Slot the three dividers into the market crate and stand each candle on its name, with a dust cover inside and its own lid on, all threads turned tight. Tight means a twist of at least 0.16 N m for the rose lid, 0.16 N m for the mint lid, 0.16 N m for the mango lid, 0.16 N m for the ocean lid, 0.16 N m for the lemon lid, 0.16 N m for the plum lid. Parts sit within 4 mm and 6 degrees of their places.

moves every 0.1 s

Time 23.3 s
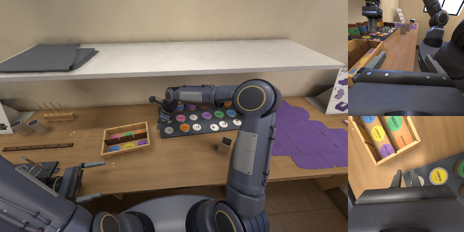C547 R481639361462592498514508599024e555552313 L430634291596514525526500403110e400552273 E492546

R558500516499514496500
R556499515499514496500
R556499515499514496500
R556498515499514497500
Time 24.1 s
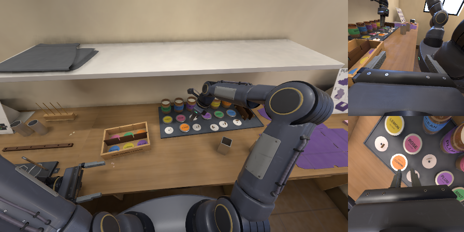C547 R528638375472596510555507584024e570548303 L430634291596514525526500403110e400552273 E492546

R556499515500514498500
R555499515501514498500
R558499516501515498500
R556499515501515498500
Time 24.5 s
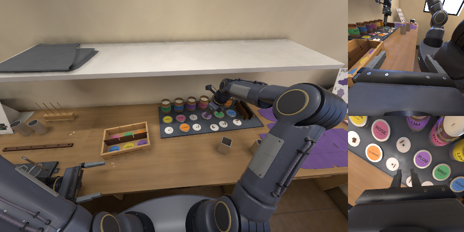C547 R552638382478596516571504570024e574549302 L430634291596514525526500403110e400552273 E492546

R555500514502514499500
R556500514502514499500
R557499515502515499500
R557498516502515499500
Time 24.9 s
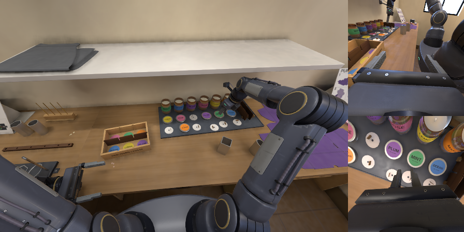C547 R576638389484596522585502553024e579552303 L429634291596514526526500403110e400552273 E492546

R556498516502515499500
R555498516502514499500
R556498516503514500500
R556498516503515500500
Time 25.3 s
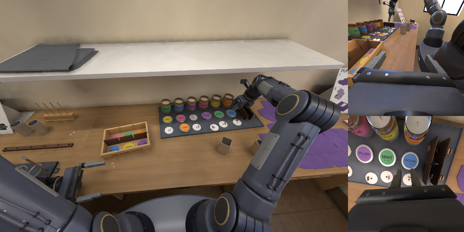C547 R599638396489595528594500534024e584559308 L429634291596514526526500403110e400552273 E492546

R556499515503515500500
R550501514503513500500
R541502511503509500500
R527503507502506500500
